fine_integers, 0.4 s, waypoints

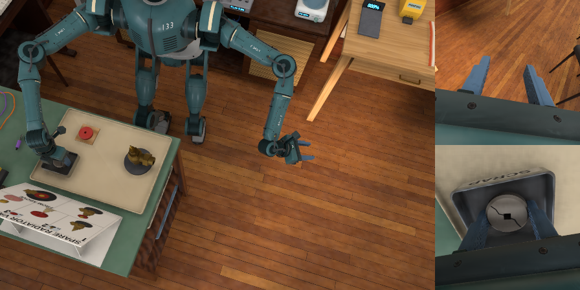R 592 -308 830, 1 -1 -100, 11 99 -1, 56. L 389 676 856, -27 86 -44, 95 30 0, 50. Base. Camera 984 355 2121, -40 -4 -91, -16 99 3
59154,-30831,82963,1797,31308,-139,5573,38874,67610,85577,-12565,-17130,-7845,5004,0,0,0

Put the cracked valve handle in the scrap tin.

59220,-30921,82287,1793,31294,-141,6573,38863,67630,85558,-12564,-17131,-7845,5005,-15,12,-1
